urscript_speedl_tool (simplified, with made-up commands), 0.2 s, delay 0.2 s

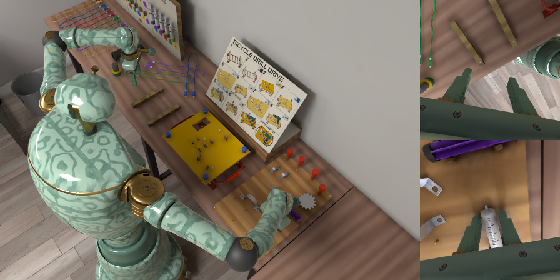R 231 1331 508, 0 100 0, 63 0 -78, 30. L -316 1122 1088, 0 100 0, -12 0 -99, 60. Base. Camera 1349, 0 83 56, 100 0 0

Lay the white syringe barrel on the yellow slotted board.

right: speedl(in_tool([-0.001, -0.001, 0.002, 0.02, 0.01, 0.00]), a=5)
right: rq_move(215)
left: speedl(in_tool([0.000, 0.000, 0.000, 0.00, 0.00, 0.00]), a=5)
left: rq_move(115)
set_base([0.000, 0.000, 0.00])
